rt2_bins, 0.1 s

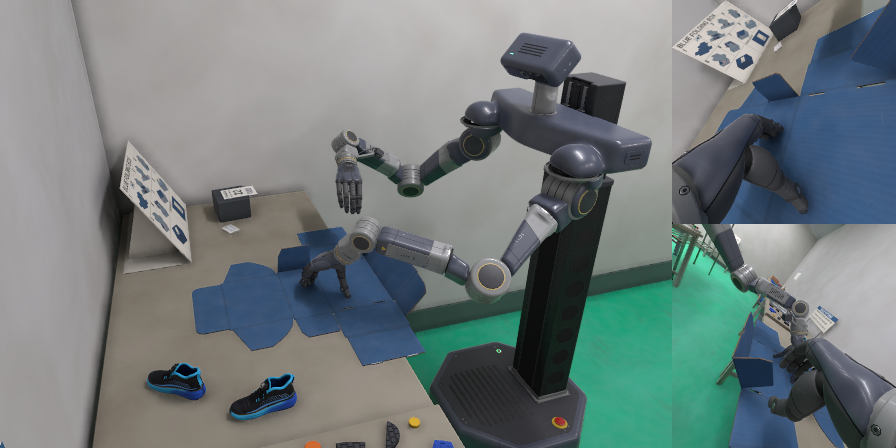R 492 -184 115, 11 40 -91, 19 89 41, 47, tips 15 16 124, 21 77 125, 4 78 125, -12 78 122, -27 80 109. L 633 14 -6, 3 -3 -100, -64 77 -5, 96, tips 15 14 121, 21 -106 124, 4 -106 125, -13 -107 122, -28 -104 102. Base. Camera 943 1203 816, -24 -86 -46, -96 28 -2

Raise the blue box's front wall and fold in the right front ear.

0 129 111 120 134 127 126 130 128 128 128 128 128 128 128 128 128 128 128 128 128 128 128 128 128 136 128 128 128 0 128 128 128 128 128 128 128 128 128 128 128 128 128 128 128 128 128 128
